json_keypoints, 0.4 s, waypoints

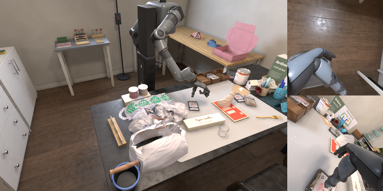R 2 -662 837, -1 -16 -99, 88 -47 7, 87, tips 17 -5 124, 28 98 125, 6 99 125, -13 40 66. L 212 236 655, 63 -66 -41, 11 -45 89, 96, tips 17 13 122, 29 -106 123, 6 -107 125, -18 -107 121. Base. Camera -829 -1359 1570, 36 72 -59, 89 -45 -1
{"right": {"points": [3.6, -641.9, 955.1, -44.6, -636.3, 833.0, 49.3, -686.9, 840.5], "thumb": [16.5, -5.0, 124.0], "index": [28.3, 98.2, 125.3], "middle": [5.6, 98.6, 124.7], "ring": [-13.1, 40.5, 66.4]}, "left": {"points": [136.2, 315.2, 704.0, 217.9, 210.0, 706.4, 205.1, 261.6, 603.3], "thumb": [16.9, 12.6, 122.0], "index": [29.1, -106.0, 123.5], "middle": [5.6, -106.9, 124.6], "ring": [-18.0, -107.0, 121.0]}, "base": [0.0, 0.0, 0.000]}

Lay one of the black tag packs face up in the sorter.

{"right": {"points": [-49.2, -668.3, 927.0, -96.4, -639.8, 807.8, -6.4, -697.3, 806.3], "thumb": [16.6, -6.0, 124.0], "index": [28.1, 99.2, 125.3], "middle": [5.6, 99.7, 124.7], "ring": [-13.3, 40.4, 65.6]}, "left": {"points": [136.4, 314.9, 704.2, 218.2, 209.7, 706.6, 205.4, 261.4, 603.5]}, "base": [0.2, 0.0, 0.000]}
